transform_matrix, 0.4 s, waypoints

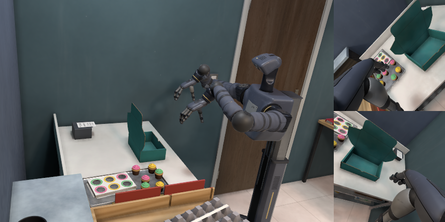R 447 -258 317, 0 0 -100, 100 0 0, 96, tips 15 -12 123, 21 106 124, 4 106 125, -13 107 122, -28 104 102. L 482 72 307, 0 0 -100, -100 0 0, 96, tips 15 12 123, 21 -106 124, 4 -106 125, -13 -107 122, -28 -104 102. Base. Camera 931 1548 932, -19 -91 -36, -98 16 10
right matrix: 0.001 1.000 0.001 0.447 1.000 -0.001 0.000 -0.258 0.000 0.001 -1.000 0.317; gripper: 0.096; thumb: 0.015 -0.012 0.123; index: 0.021 0.106 0.124; middle: 0.004 0.106 0.125; ring: -0.013 0.107 0.122; little: -0.028 0.104 0.102
left matrix: 0.000 -1.000 0.002 0.482 -1.000 0.000 0.000 0.072 0.000 -0.002 -1.000 0.307; gripper: 0.096; thumb: 0.015 0.012 0.123; index: 0.021 -0.106 0.124; middle: 0.004 -0.106 0.125; ring: -0.013 -0.107 0.122; little: -0.028 -0.104 0.102
base: 0.000 0.000 0.000

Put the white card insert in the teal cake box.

right matrix: 0.001 1.000 -0.001 0.450 1.000 -0.001 0.000 -0.259 0.000 -0.001 -1.000 0.316
left matrix: 0.000 -1.000 0.000 0.485 -1.000 0.000 0.000 0.072 0.000 0.000 -1.000 0.306
base: 0.069 -0.001 -0.028
